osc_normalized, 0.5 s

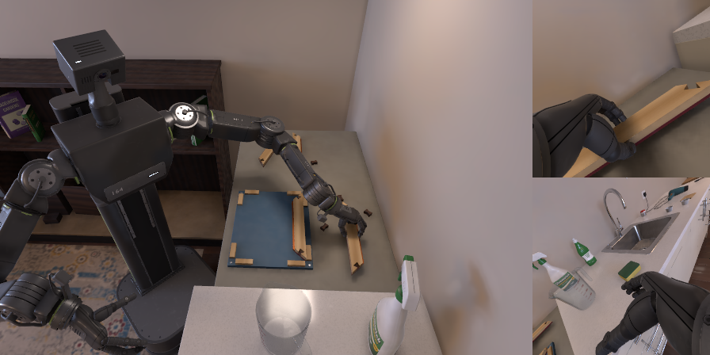R 545 -181 234, 16 88 -44, 92 -29 -25, 81, tips 13 -10 103, 18 89 104, 3 90 105, -11 90 102, -24 88 86. L 634 488 26, 27 2 -96, -70 -68 -21, 33, tips 12 -17 104, 19 -62 105, 5 -64 105, -8 -34 49, -18 -34 44. Base. Camera 943 -173 881, -56 50 -66, 67 74 -1

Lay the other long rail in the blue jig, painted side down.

[-0.002, -0.001, 0.001, 0.000, 0.000, 0.000, -1.00, 0.000, 0.000, 0.000, 0.000, 0.000, 0.000, 0.000, 0.000, 0.000, 0.000, 0.000, 0.000, 0.000, 0.000, 0.000, -0.003, -0.005, 0.181, 0.000, 0.000, 0.000, 0.55, 0.004, -0.018, -0.009, -0.002, 0.010, -0.005, 0.003, 0.002, -0.001, -0.006, -0.008, -0.007, 0.000, 0.000, 0.000, 0.000, 0.000, 0.000]
